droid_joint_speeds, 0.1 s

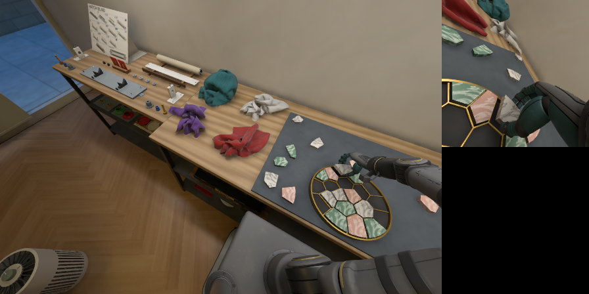R joints 52 26 36 108 29 30 -77, 506 -75 61, 0 0 -100, 85 52 0, 37, tips 12 14 105, 17 64 105, 3 64 105. Torso joints 474. Base. Camera 1 195 635, 49 29 -82, 51 -86 0

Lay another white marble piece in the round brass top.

[0.00, 0.00, 0.00, 0.00, 0.00, 0.00, 0.00, 0.72, 0.000, 0.000, 0.000, 0.000, 0.000, 0.000, 0.000, 0.000, 0.000, 0.000, 0.000, 0.000, 0.00]
